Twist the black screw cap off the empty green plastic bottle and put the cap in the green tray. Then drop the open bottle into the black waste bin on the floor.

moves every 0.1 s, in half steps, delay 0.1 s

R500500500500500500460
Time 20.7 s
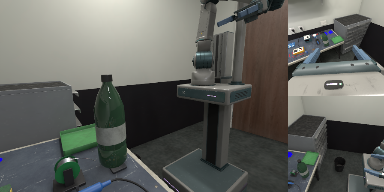C510 R589452410408538488485497599110e606392487

R495502497497502498460
R487504493491504496463
R475506487483508493500
R466506483477512491500
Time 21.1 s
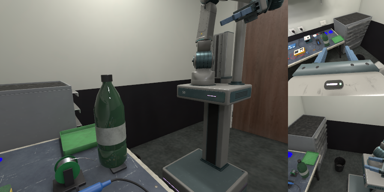C510 R586453408409540488489505599060e606392487

R459510478471516489500
R456512476469518488500
R454512475468518487500
R454510475467518488500
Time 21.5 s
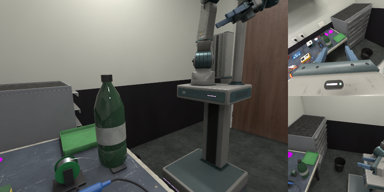C510 R576455403412546490504528596060e605391485

R454512475467518488500
R454512475468520487500
R454512475469520488500
R456514476468520490500
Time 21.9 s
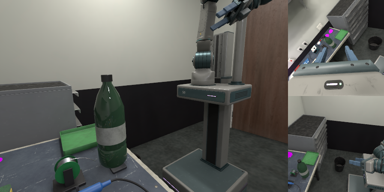C510 R567458398414551492520548586060e603391482

R456514476468522490500
R454512475469522488500
R453514476469522488500
R453514476469522488500
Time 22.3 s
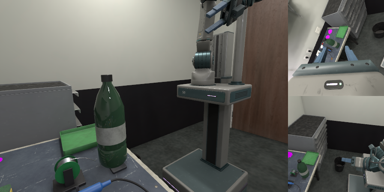C510 R559460393417555493535561571060e599392477

R456514476471522489500
R457514474471524489500
R456514476470524491500
R454516475470524491500
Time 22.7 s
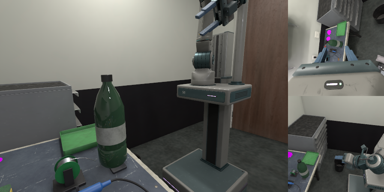C510 R548464388421561495552572546060e595392471

R455516477471524489500
R454516475471526489500
R456514476473526490500
R456514476473526490500
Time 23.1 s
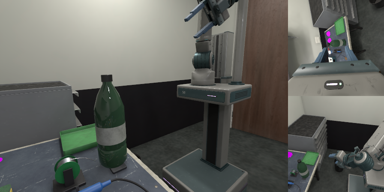C510 R539467383424565497564574520060e590393466

R456516476473526490500
R456516476474528491500
R456516476474528491500
R456516476474528491500
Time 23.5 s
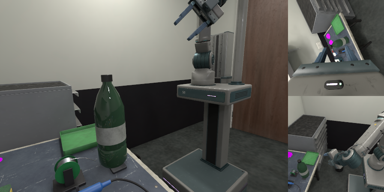C510 R531470378428569499569572496060e584396459

R455516477473528493500
R456518476474528491500
R457518474474530491500
R456518476476530493500
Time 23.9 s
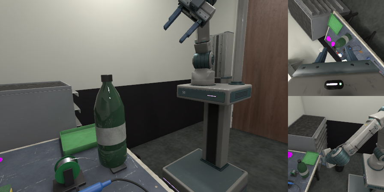C510 R522473373432573501570564468060e578399453

R456518476476530493500
R457516477476530493500
R457516477476532493500
R456518476477532494500
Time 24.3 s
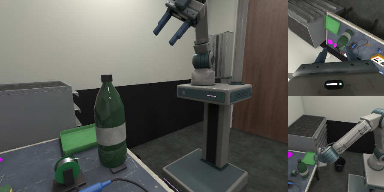C510 R513477369436577502563553443060e572403447

R456520476477532494500
R457520477479530492500
R457518477479532492500
R457518477477532494500
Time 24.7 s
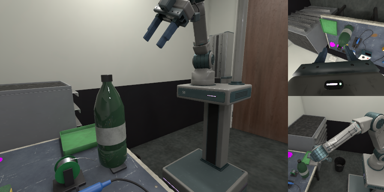C510 R503481364441581504549540423060e565408441

R457518474479532495500
R459518475479532495500
R457520477480534493500
R457520477482534494500
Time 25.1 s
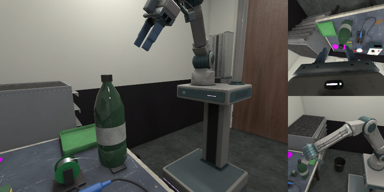C510 R494485359446584506530526408060e559415434

R457520477482534494500
R459520475482534494500
R457520477482536494500
R459520475483536496500
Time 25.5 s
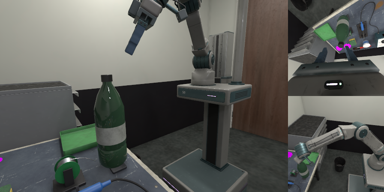C510 R484489353452588508503511401060e553425427

R460520477485534497500
R463518479485532497500
R468514482487526498500
R475512487490520497500
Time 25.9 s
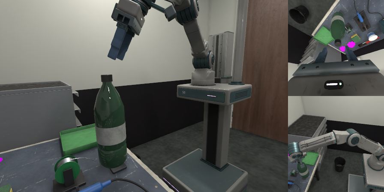C510 R478492350456589509484502401060e548437420

R484508491494512498500
R492504497498506499500
hold
hold
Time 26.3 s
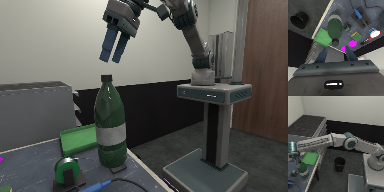C510 R476494348458590510478500403060e547442417

hold
hold
Re495488507
Re494480505
R500502500e495472504
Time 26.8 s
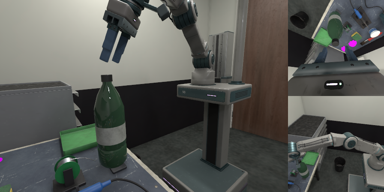C510 R476493349457590510478500402060e546440418

Re496470502
R500502500e497466500
Re497466500
Re497466500
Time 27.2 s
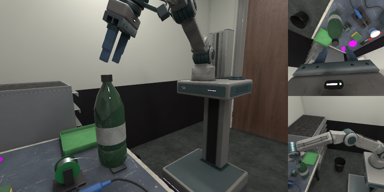C510 R476494349457590510478500402060e545433418

R500500500e497468500
Re498472499
R500498500
Re500486500
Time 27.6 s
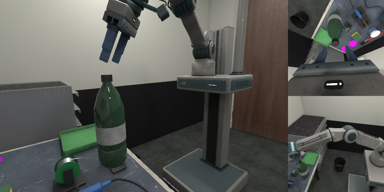C510 R476494349457590510478500402060e545428418

hold
hold
hold
hold
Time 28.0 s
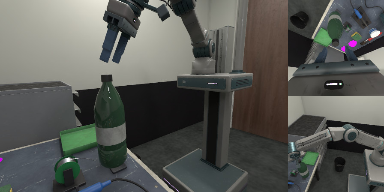C510 R476494349457590510478500402060e545427417

hold
R498512503
R495526504
R487544505
R482550504
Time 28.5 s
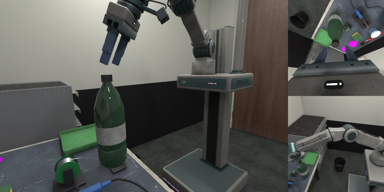C510 R475498349458590510478500402060e544429417

R481546506
R485532504
R490516503
hold
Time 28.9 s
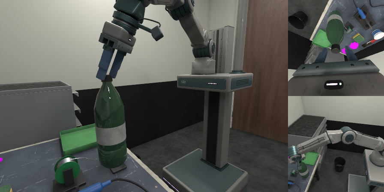C510 R472506350458590510478500402060e542433416

hold
hold
R500500500499500502460
R500500500499500502460
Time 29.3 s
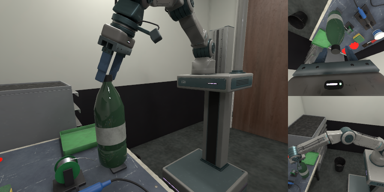C510 R471506350457590510478500402059e542432417

R500500500500500500460
R500498500500500500490
R500504500500500500490
R500514500500500500490
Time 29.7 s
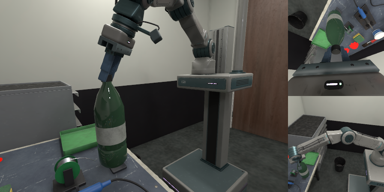C510 R471506350457590510478500402030e542432417

R501520498500496500500
R501522498501488498500
R501524498501478498500
R501524498502468497500
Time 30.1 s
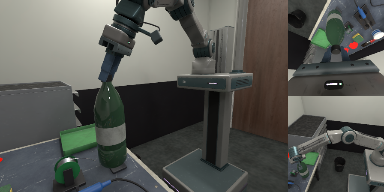C510 R471506350455589506485499401030e542430418

R501524498502460497500
R501526498502456497500
R501526498502456497500
R501526498503456495500e474490533
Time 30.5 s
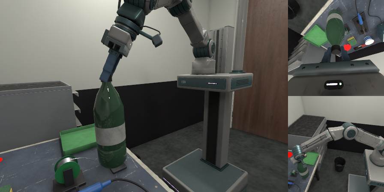C510 R471506350454589495509499400030e540424423

R501528498503458495500
R501528498503458495500
R501530498503458495500
R501530498503458495500
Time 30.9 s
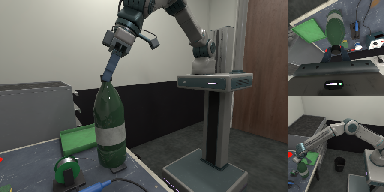C510 R471506349458589481540500408030e536421430

R503530500502458497500
R501530498502458497500
R501532498505458496500
R502532501505458496500
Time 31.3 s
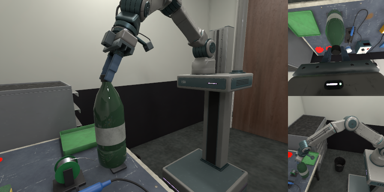C510 R472506349464589471562500421030e531421437

R502532501505458496500
R502532501503460495500
R502532501505460496500e457540529
R503532500505458496500
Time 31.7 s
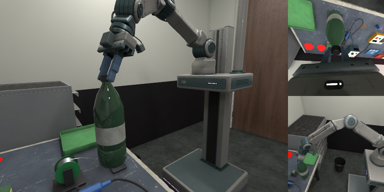C510 R472506349474589462583500445030e524424444

R503532500505458496500
R502532501505458496500
R502530501504458498500
R502528501504458498500
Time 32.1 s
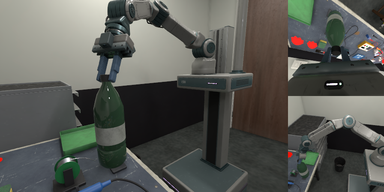C510 R472506348486589456596501471030e518431449

R502526501504460498500
R503524502505460496500
R503522502504458498500
R503520502504458498500
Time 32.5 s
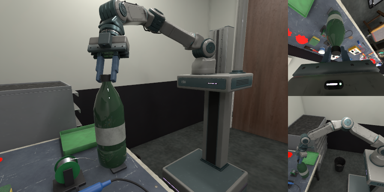C510 R472506348497589455600500495030e514438450

R503518502504458498500
R503516502504458498500
R502516501504466498500
hold
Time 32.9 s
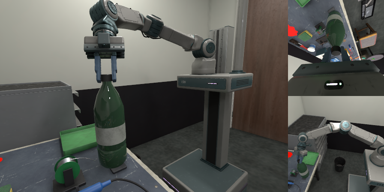C510 R473506348510589456597501524030e513445447

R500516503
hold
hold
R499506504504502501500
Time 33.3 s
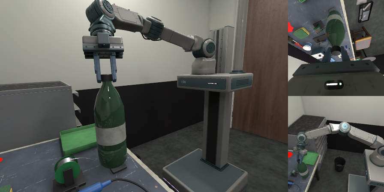C510 R473506348512589456596500528030e513446447

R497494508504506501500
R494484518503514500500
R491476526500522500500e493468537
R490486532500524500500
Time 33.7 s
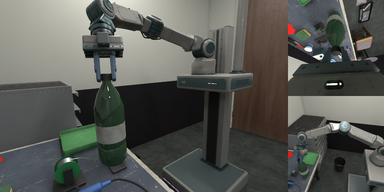C510 R472504351509590457598500521030e513441451

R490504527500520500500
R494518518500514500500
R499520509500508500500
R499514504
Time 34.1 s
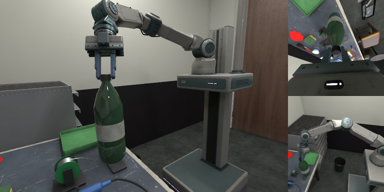C510 R471506356503590456600500508031e512438456

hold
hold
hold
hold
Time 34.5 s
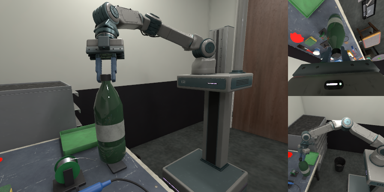C510 R471507356503590456600500507031e512439456

R500500500500500500471
R500500500500500500527
hold
hold
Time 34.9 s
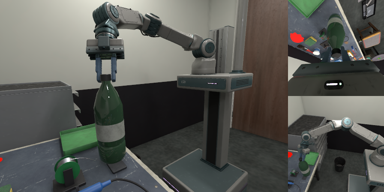C510 R471507356503590456600500507056e512439456

hold
R500500500506506499500
R499498502518514496500
R502498501528520495500
